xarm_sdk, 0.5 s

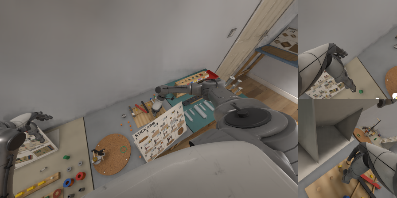R 502 -281 64, 0 -1 -100, -48 88 0, 19, tips 16 26 123, 17 76 124, 6 47 80, -11 44 71. L 501 356 375, 0 0 -100, -100 0 0, 104, tips 9 10 133, 25 -112 135, 6 -113 135, -11 -113 131. Base. Head -24 52. Camera 124 -31 851, 56 -25 -79, -41 -91 0
right.set_servo_cartesian([502.2, -281.5, 64.5, -179.7, -0.3, -151.6])
right.set_gripper_position(155)
right.move_thumb(15.7, 26.4, 122.6)
right.move_index(17.3, 76.0, 124.1)
right.move_middle(6.4, 46.9, 80.1)
right.move_ring(-10.7, 43.5, 71.3)
left.set_servo_cartesian([501.2, 356.2, 375.3, 179.8, 0.2, -90.2])
left.set_gripper_position(850)
left.move_thumb(8.8, 10.0, 133.1)
left.move_index(24.9, -112.4, 134.9)
left.move_middle(6.5, -112.6, 135.3)
left.move_ring(-11.3, -113.3, 131.3)
base.move(0.0, 0.0, 0.0)
head.move(-24.1, 52.0)

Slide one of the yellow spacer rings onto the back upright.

right.set_servo_cartesian([498.4, -278.8, 53.3, -181.8, -6.9, -162.6])
right.set_gripper_position(126)
right.move_thumb(15.7, 28.9, 121.6)
right.move_index(17.3, 73.5, 123.1)
right.move_middle(6.6, 46.6, 79.8)
right.move_ring(-10.7, 43.0, 70.9)
left.set_servo_cartesian([501.1, 356.3, 375.4, 179.8, 0.2, -90.2])
base.move(0.1, -0.1, 0.0)
